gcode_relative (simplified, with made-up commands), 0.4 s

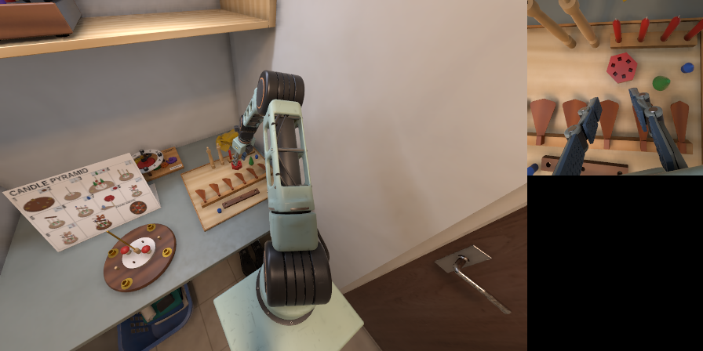R 659 -173 125, 33 9 -94, 26 -97 -1, 48. Base. Camera -13 93 789, 57 -35 -74, -53 -85 0

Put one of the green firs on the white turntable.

G91 G1 X29.9 Y-76.0 Z-4.1
